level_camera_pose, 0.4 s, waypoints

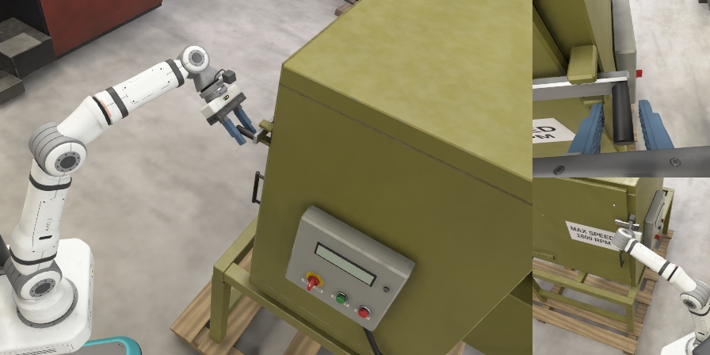R 36 801 877, 65 63 -42, -55 0 -84, 36. Camera 2291, 8 73 67, 99 -11 0
R509700469565563458445500416036

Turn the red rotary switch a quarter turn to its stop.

R499693472566563458445501416039
